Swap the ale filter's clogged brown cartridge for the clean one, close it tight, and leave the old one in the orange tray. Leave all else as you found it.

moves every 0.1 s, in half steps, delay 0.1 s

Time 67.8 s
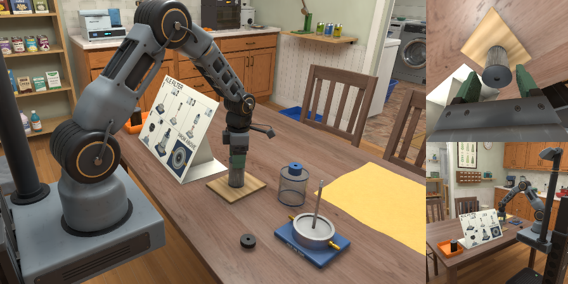C528 R516635467500600500506500400068e469526427

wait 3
R500500500500500500460
R500500500500500500460
R500500500500500500460
hold
hold
R500500500500500500460
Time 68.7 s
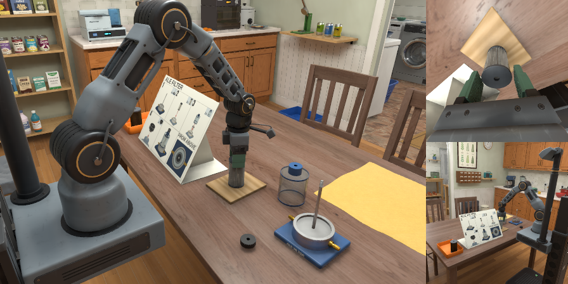C528 R515635467500600500506500400056e469525427

R500500500500500500460
R500500500500500500490
R500490500500500500490
R500474500500500500490
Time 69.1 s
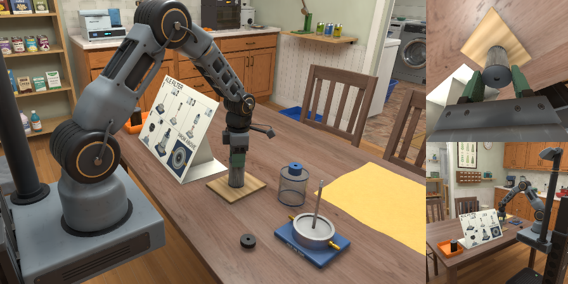C528 R515634467500600500506500400053e469525427

R501450498
R502430494500502500500
R510418483500504500500
R523412468500508500500
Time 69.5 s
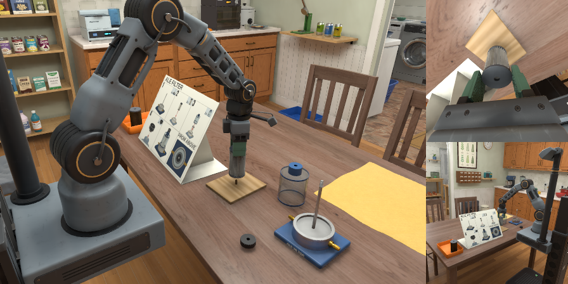C528 R516622466500600500505500400053e465521424

R537418453500514500500
R547432438500518500500
R553448427499520502500
R557454421499522502500
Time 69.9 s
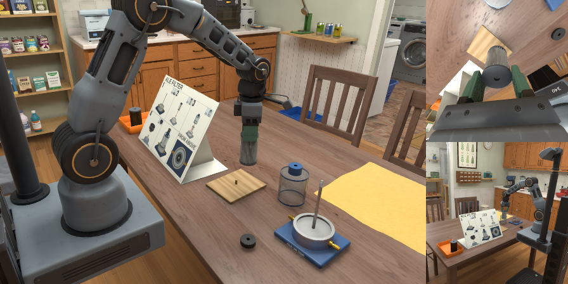C528 R524606454500600501494501400053e461516415

R557458421498524499500
R559460422498524499500
R557462421500522500500
R559462419500522500500
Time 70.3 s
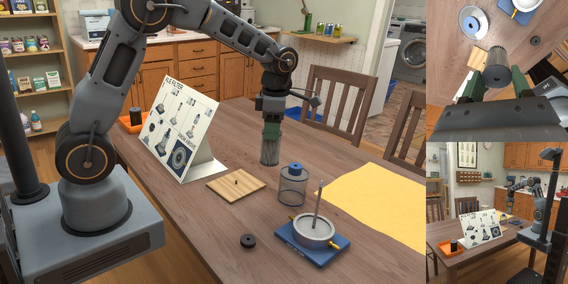C528 R537596437500600500476500403053e464515408

R557460421498524499500
R559460422498524499500
R557462421500522500500
R555462424500522500500
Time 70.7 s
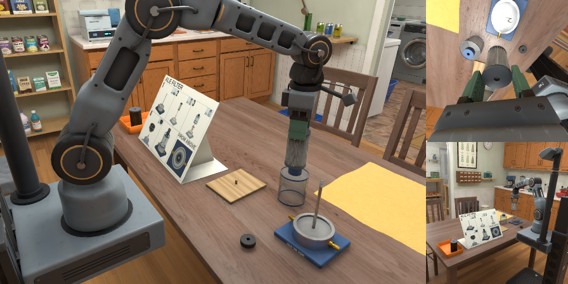C528 R550588419500600500459500409053e468517402

R548472434498520499500
R537490448498514499500
R526510467500508500500
R513526485500504500500
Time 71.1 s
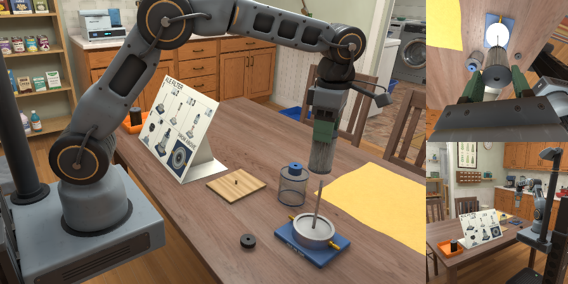C528 R559583405500600500448500415053e475520398

R504528495
hold
hold
hold
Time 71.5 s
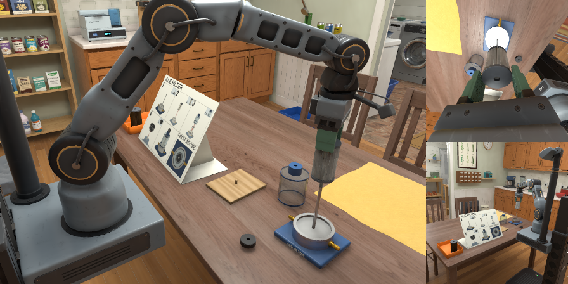C528 R560588404500600500447500415053e477522397

R500510500
R500518500
R502522501
R500518503
